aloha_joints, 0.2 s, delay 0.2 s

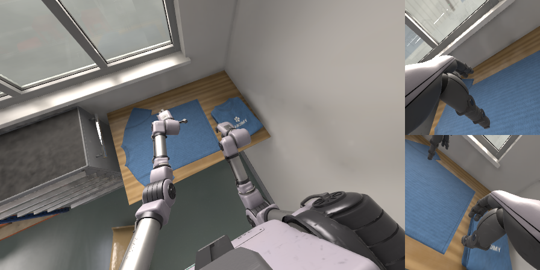R joints -9 -6 115 -6 -69 -1, 424 -247 241, 0 0 -100, 100 -3 0, 44, tips 15 17 125, 23 77 126, 5 77 125, -13 77 122, -34 77 109. L joints 35 -17 44 141 35 -147, 674 -8 202, 21 1 -98, -97 -11 -21, 96, tips 15 12 123, 26 -105 124, 5 -106 125, -16 -106 122, -40 -102 103. Torso joints 683. Base. Camera 210 -24 990, 33 -16 -93, -43 -90 0
[0.614, -0.304, 0.769, 2.468, 0.618, -2.567, 1.00, 0.015, 0.012, 0.123, 0.026, -0.105, 0.124, 0.005, -0.106, 0.125, -0.016, -0.106, 0.122, -0.040, -0.102, 0.103, -0.156, -0.108, 2.003, -0.097, -1.198, -0.020, 0.46, 0.015, 0.017, 0.125, 0.023, 0.077, 0.126, 0.005, 0.077, 0.125, -0.013, 0.077, 0.122, -0.034, 0.077, 0.109, 0.683, 0.000, 0.000, 0.000]

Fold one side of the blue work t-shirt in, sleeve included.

[0.438, -0.241, 0.995, 2.105, 0.302, -2.188, 1.00, 0.015, 0.012, 0.123, 0.026, -0.105, 0.124, 0.005, -0.106, 0.125, -0.016, -0.106, 0.122, -0.040, -0.102, 0.103, -0.156, -0.108, 2.004, -0.097, -1.197, -0.020, 0.46, 0.015, 0.017, 0.125, 0.023, 0.077, 0.126, 0.005, 0.077, 0.125, -0.014, 0.076, 0.122, -0.034, 0.077, 0.109, 0.683, 0.000, 0.000, 0.000]
